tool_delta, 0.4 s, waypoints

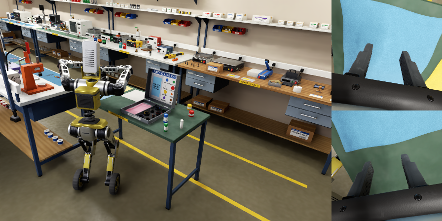R -588 907 2274, 0 100 0, 62 0 78, 48. L -734 909 2389, 0 100 0, 62 0 79, 47. Base. Camera 1019, 2 44 90, 100 -5 0

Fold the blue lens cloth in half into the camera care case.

R534513562500500498497 L532510561500500498500 B500500500
